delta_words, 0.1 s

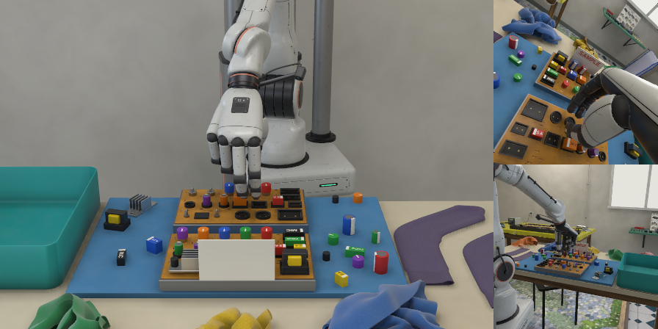R 3 585 1349, 3 100 -1, -16 0 -99, 20, tips 21 45 176, 33 87 178, 9 87 178, -14 60 83, -31 57 75. Base. Camera 684, 0 37 93, 100 1 0

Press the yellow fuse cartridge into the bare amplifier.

R right 19 down 1 near 29 cw 6 open 1t500500500i501501500m500500500r500499506l500500505 B500500500
